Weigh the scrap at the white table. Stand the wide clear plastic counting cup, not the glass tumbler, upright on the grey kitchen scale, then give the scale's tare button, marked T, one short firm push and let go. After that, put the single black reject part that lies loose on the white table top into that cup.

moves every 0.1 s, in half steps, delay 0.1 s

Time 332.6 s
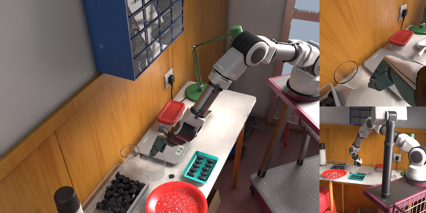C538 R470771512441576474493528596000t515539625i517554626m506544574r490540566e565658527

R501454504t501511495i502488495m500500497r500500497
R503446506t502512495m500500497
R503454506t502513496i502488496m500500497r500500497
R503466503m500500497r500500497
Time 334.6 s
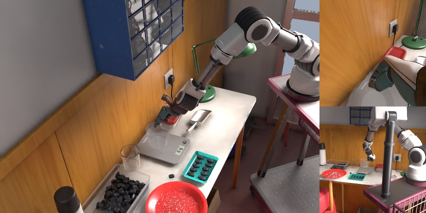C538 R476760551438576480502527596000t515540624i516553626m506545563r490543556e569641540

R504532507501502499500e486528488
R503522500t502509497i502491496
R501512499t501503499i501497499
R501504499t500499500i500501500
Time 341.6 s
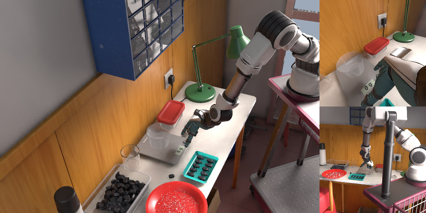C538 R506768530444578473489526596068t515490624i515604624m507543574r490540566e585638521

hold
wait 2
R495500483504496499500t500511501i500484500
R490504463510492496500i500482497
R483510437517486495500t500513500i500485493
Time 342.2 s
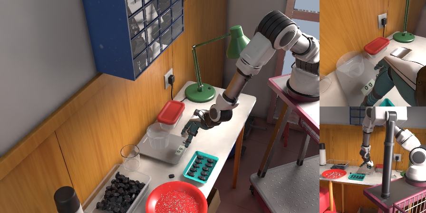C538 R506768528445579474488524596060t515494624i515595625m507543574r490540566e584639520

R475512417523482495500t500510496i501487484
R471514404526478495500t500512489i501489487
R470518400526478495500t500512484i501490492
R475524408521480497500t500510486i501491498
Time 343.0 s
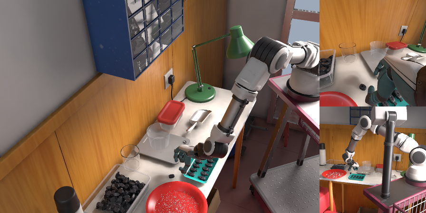C538 R497777497455588486467499594019t517522606i517570607m507543574r490540566e578657511

R500502494t500500501
Rt501502500
Rt500501499i500499500
Rt500503499i500496499m500500499r500500499
Rt500501500i500499500m499500501r500500501
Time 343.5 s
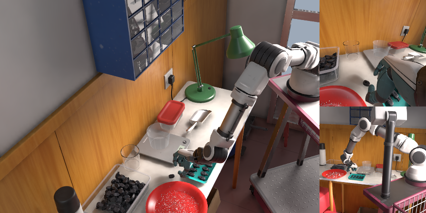C538 R496779495455588486466497594018t517523606i517568607m507543574r490540566e578659510

Rt500504500i500498500m500500499r500500499
R499496501t500501500i499502501m500500501r500500501
hold
R501496501i500502500
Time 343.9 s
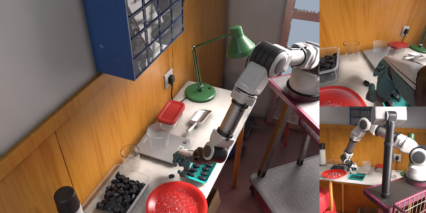C538 R495778495455588486466497594014t517526606i517567608m506543574r490540566e578659510

Ri500501500
hold
R499500501500496500500t500501500i500498500r500500499
R493504501500488500500t500502500i500497499m500500497r500500497
R489508502500482500500t500501500i500499500m499500500r500500499
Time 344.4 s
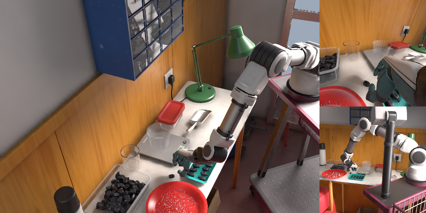C538 R495779495455588486465497594015t517526606i517568608m506543574r490540566e578659510

R484510504500478500500t500503499i500498499m500500498r500500499
R483512502500476500500t501500500i500499500m500500501r500500501e502508493
R483512502499476501500t500500501i500500501m500500501r500500502
R486518499499478501500t500499501i500501501m500500502
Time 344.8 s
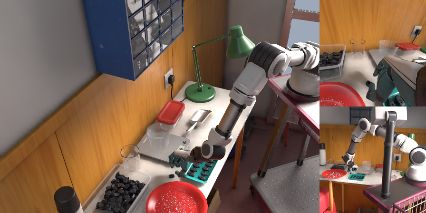C538 R492781495458589480451497587011t517528606i517566607m506543572r490540565e578660510

R487526498500488500500r500500501
R492530497500494500500
R494524497
R499514499
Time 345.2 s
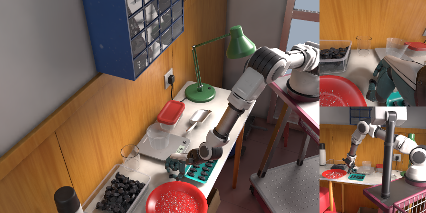C538 R489788494461588475442498582013t517527607i517567608m506543574r490540566e576666508

hold
hold
Rt500505500i500495500
hold
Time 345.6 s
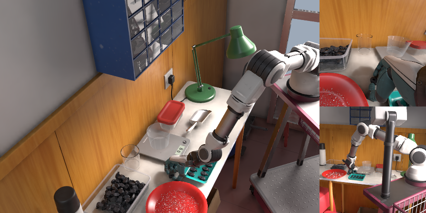C538 R489789494461588475442498582011t517528607i517566608m506543574r490540566e576666507

Ri500495500
Ri501495500
Rt500497499i500499499
Rt501500499i501498498m500500498r500500498
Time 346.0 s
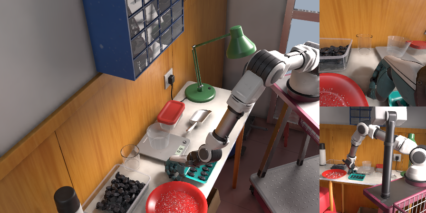C538 R489789494460588475442498582006t517531607i518561609m506543574r490540566e576666507

Rm500500497r500500497
R503488500t500502499i500497499m500500497r500500497
R501474501m500500497r500500497
R500456506m500500497r500500497
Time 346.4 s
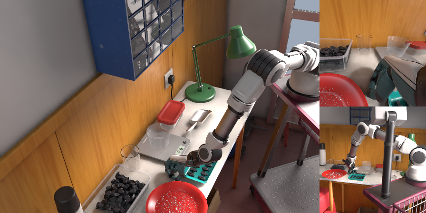C538 R489788494460588475442498582006t518531606i518561607m506543571r490540563e576666508

R498446510r500501498
R498448510
R500456508
R500472506
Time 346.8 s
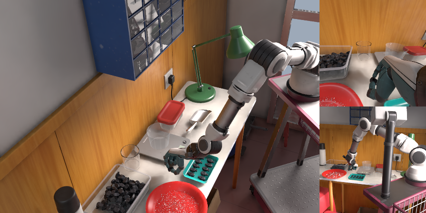C538 R488778496460588475442498582006t517531606i518561608m506543569r490541561e577658511

hold
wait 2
R503496500
hold
R500488506500502500500
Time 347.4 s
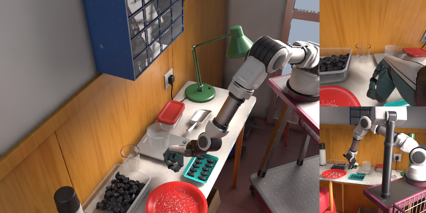C538 R488776496460588475442498582006t517531606i518561608m506543569r490541561e578656512

R496472517503504500500
R492450535503508500500
R484432553503512500500
R477430573506520500500
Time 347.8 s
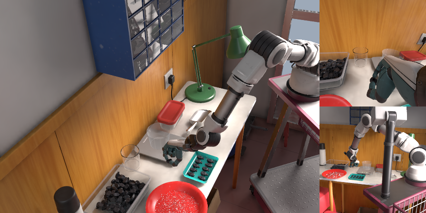C538 R486767503459589478447496585006t517531606i518561608m506543569r490541561e578649517

R474442587508524500500
R470458601510530502500e483488532
R467478606510532502500e475506526
R469496602508530500500e468520524
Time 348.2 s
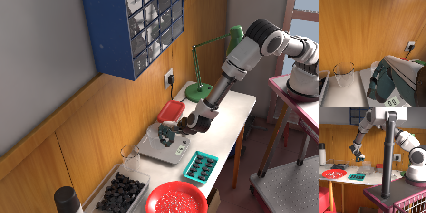C538 R480759523456589492465491593006t517531606i518561608m506543569r490541561e575646524

R471510598508526500500
R475518583507520502500
R482518557
R492514532501504501500
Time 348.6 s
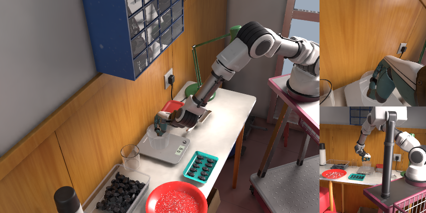C538 R474763541455589502478486597006t517531606i518561608m506543569r490541561e568651529

R498504510
hold
hold
R503498500
R503502500
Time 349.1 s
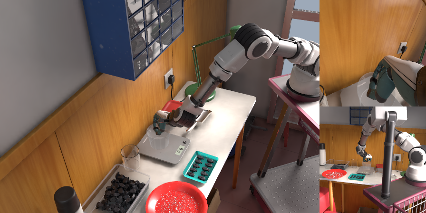C538 R474763542455589503479486597006t517531606i518561608m506543569r490541561e568652529

R501510499
R501514499
R503514497
R503510497t500501500i500498499
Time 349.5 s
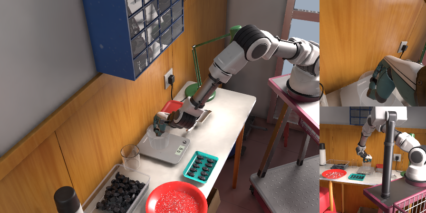C538 R474766542455589503479486597006t517531606i518561608m506543569r490541561e567653529

Rt501500500i500499500
Rt500498500i500502500
Rt500496500i500504500
Rt499497500i499505500m500500501
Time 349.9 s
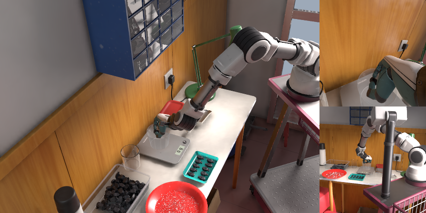C538 R474767542455589503479486597007t518530606i518561608m506543569r490541561e567654528

Rm500500503r500499503
Rm500500504r500499504
Rm500500504r500499504
R503486500
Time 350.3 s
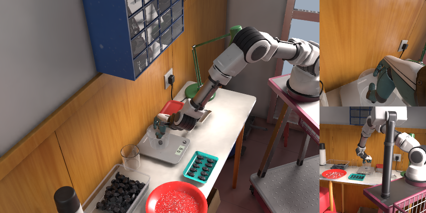C538 R474767542455589503479486597012t517528606i517566608m506543572r490540564e567654528

R504468502
R517446504497500503500r500500501
R537428507493500507500
R562424514488500511500t499490501i499512500
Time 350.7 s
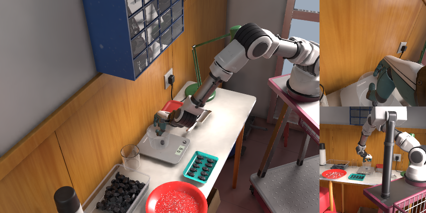C538 R476760542453588501479487597012t517528606i517566608m506543574r490540566e571645530

R584436520485500514500t498484509i497521513
R595452524484500515500t499478516i498530517e577428489
R598460521485498516500t500471514i499527511e576438487
R581470517488500514500t501477508e558454495
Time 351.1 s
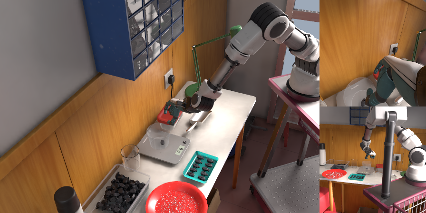C538 R490749546446584493479495598039t516512616i514589622m506543574r490540566e583633530

R560478515491500508500i501507499
R535488508496500504500t499495500
R517492504
hold
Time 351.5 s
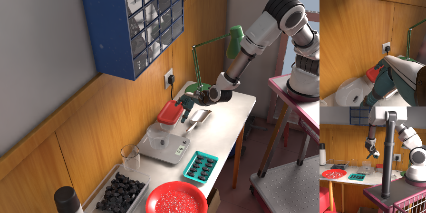C538 R503744548440579487479500598071t516488623i515606623m506543574r490540566e592625530

hold
hold
hold
hold
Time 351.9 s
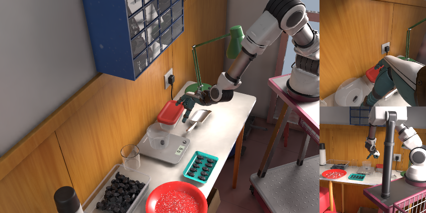C538 R503744548440579487479500598071t515488623i515606623m506543574r490540566e592625530

hold
R501498499
hold
hold
